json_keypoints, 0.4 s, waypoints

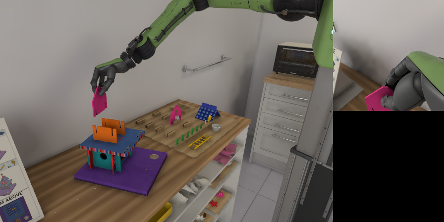R 505 -562 1167, 52 31 -80, 57 -82 5, 0, tips 15 39 124, 23 54 125, 7 53 125, -10 42 56. Base. Camera 810 196 1439, -57 -72 -39, -79 61 3
{"arm": {"points": [442.7, -599.4, 1262.8, 499.3, -553.7, 1166.8, 510.7, -570.1, 1167.8], "thumb": [14.8, 38.9, 123.6], "index": [23.3, 53.5, 125.1], "middle": [6.6, 53.4, 125.0], "ring": [-10.3, 42.1, 55.9]}, "base": [0.0, 0.0, 0.000]}

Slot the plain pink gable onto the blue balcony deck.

{"arm": {"points": [443.3, -598.8, 1236.3, 499.9, -553.2, 1140.3, 511.4, -569.5, 1141.4], "thumb": [15.9, 49.2, 119.9], "index": [22.2, 49.0, 123.0], "middle": [5.5, 47.9, 122.0], "ring": [-10.3, 42.1, 55.8]}, "base": [0.1, 0.0, 0.000]}
